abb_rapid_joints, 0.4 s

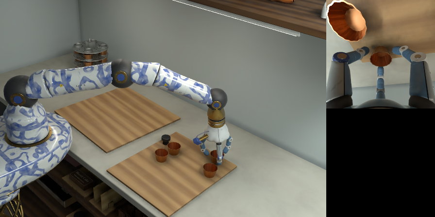R joints 41 71 -10 39 16 63 -99, 557 -461 39, 15 -3 -99, 65 75 8, 62, tips 0 -38 146, 34 20 147, -34 20 146. Torso joints 572. Base. Camera -443 -1125 917, 63 60 -50, 70 -71 4
MoveAbsJ [41.5,71.4,-9.8,39.5,16.1,62.9,-99.4], vmax, fine, tool0;
g_MoveTo 61.7;
Set_thumb [0.0,-38.2,146.4];
Set_index [34.0,19.5,146.5];
Set_middle [-34.0,19.7,146.3];
Set_torso [572.3];
Set_base [0.0,0.0,0.0];

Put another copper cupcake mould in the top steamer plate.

MoveAbsJ [41.5,71.3,-9.8,39.6,16.1,62.8,-99.4], vmax, fine, tool0;
g_MoveTo 40.1;
Set_thumb [0.0,-26.1,146.4];
Set_index [23.5,13.7,146.5];
Set_middle [-24.1,13.9,146.3];
